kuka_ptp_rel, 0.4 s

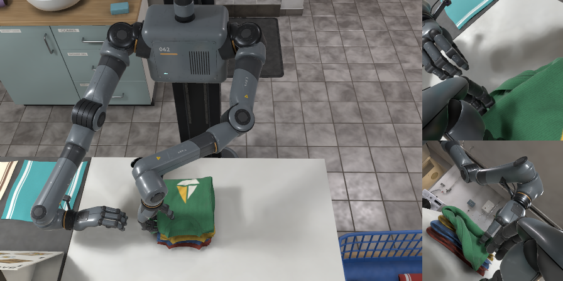R joints 59 25 17 15 84 -107 -105, 619 -199 67, -3 70 -71, -3 71 70, 40, tips 17 19 124, 26 75 125, 6 75 125, -15 75 121. L joints 69 9 -53 60 64 -89 -32, 610 -47 91, -1 49 -87, -3 87 49, 39, tips 17 -19 123, 26 -75 125, 6 -74 124, -15 -75 121. Torso joints 719. Base. Camera 1189 178 1284, -60 -6 -80, -6 100 -3

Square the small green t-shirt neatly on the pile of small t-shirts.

R: PTP_REL {A1 -0.13, A2 -0.04, A3 0.02, A4 0.25, A5 0.03, A6 -0.01, A7 0.12}
R: GRIP(39.6)
L: PTP_REL {A1 0.02, A2 -0.02, A3 0.00, A4 -0.06, A5 0.01, A6 0.01, A7 -0.03}
L: GRIP(25.7)
L: SET_thumb({thumb_x 0.1, thumb_y -3.1, thumb_z 0.0})
L: SET_index({index_x -0.3, index_y 5.3, index_z 0.1})
L: SET_middle({middle_x 0.0, middle_y 5.6, middle_z -0.3})
L: SET_ring({ring_x 0.4, ring_y 6.9, ring_z 0.0})
